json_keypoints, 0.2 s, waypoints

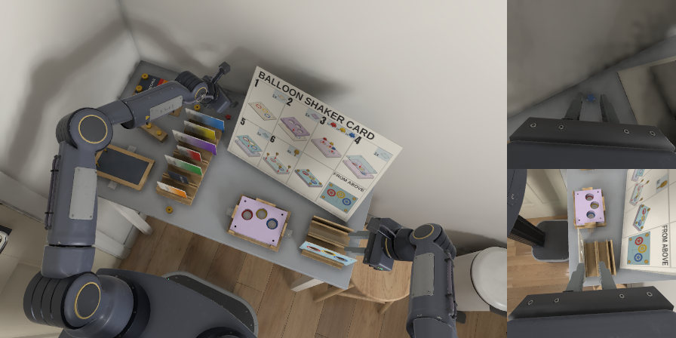R 443 -318 156, -4 49 -87, 100 7 0, 27. L 745 163 36, 49 -27 -83, -48 -88 0, 32. Base. Camera 177 -126 1109, 33 11 -94, 41 -91 4
{"right": {"points": [447.2, -377.2, 260.0, 419.3, -319.7, 155.7, 466.0, -316.3, 155.7]}, "left": {"points": [685.8, 195.5, 134.8, 732.5, 140.2, 35.6, 757.7, 185.9, 35.7]}, "base": [0.0, 0.0, 0.000]}

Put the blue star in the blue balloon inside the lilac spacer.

{"right": {"points": [447.1, -377.4, 259.9, 419.2, -319.9, 155.7, 465.9, -316.4, 155.6]}, "left": {"points": [691.7, 197.7, 124.7, 734.5, 138.3, 26.1, 763.3, 181.9, 26.2]}}
